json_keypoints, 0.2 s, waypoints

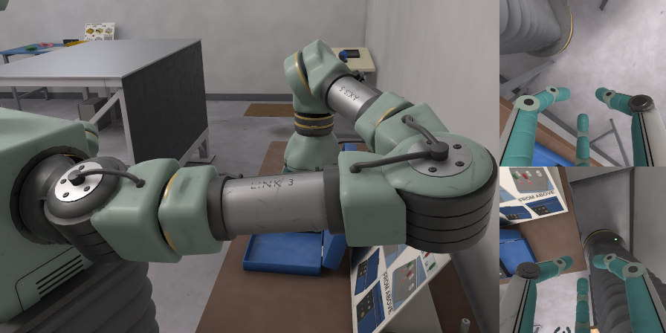R 336 -361 367, 0 0 -100, -93 36 0, 34, tips 0 -25 146, 22 12 147, -22 12 147. L 364 245 161, 0 0 -100, -14 99 0, 42, tips 0 29 147, 25 -14 147, -25 -14 146. Base. Camera -245 -603 735, 78 48 -40, 51 -86 -4
{"right": {"points": [336.6, -360.2, 487.5, 361.6, -370.5, 367.5, 311.4, -350.8, 367.4], "thumb": [0.0, -24.7, 146.3], "index": [21.9, 12.4, 146.8], "middle": [-21.8, 12.4, 146.8]}, "left": {"points": [364.4, 244.8, 280.7, 360.2, 275.4, 160.7, 368.8, 213.8, 160.8], "thumb": [0.0, 29.1, 146.6], "index": [25.1, -14.5, 146.7], "middle": [-25.4, -14.4, 146.1]}, "base": [0.0, 0.0, 0.000]}

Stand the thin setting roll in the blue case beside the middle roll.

{"right": {"points": [338.4, -361.3, 486.8, 362.8, -371.0, 366.7, 312.9, -351.4, 367.0], "thumb": [0.0, -24.9, 146.4], "index": [21.3, 12.7, 146.1], "middle": [-21.3, 12.7, 146.1]}, "left": {"points": [364.8, 245.2, 280.4, 360.9, 276.0, 160.4, 369.0, 214.4, 160.4], "thumb": [0.0, 29.2, 146.5], "index": [25.2, -14.5, 146.6], "middle": [-24.7, -14.0, 146.2]}, "base": [-14.3, -39.8, 0.108]}
